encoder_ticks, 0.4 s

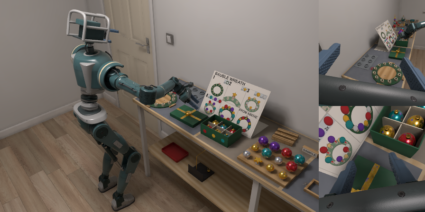R joints 100 88 -114 117 -142 71 88, 446 -516 963, 49 -50 -72, -72 -70 0, 60. L joints 15 45 44 132 -62 80 -30, 324 264 1254, 51 -86 -7, -83 -46 -32, 110. Torso joints 407. Base. Camera -605 -1640 1915, 48 70 -53, 80 -59 -6
3187,3052,752,3378,436,2850,3053,60,2224,2560,2547,3549,1346,2956,1704,110,407,0,0,2048

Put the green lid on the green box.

3225,2998,661,3547,381,2944,3184,60,2225,2558,2546,3549,1345,2959,1705,110,408,0,0,2048
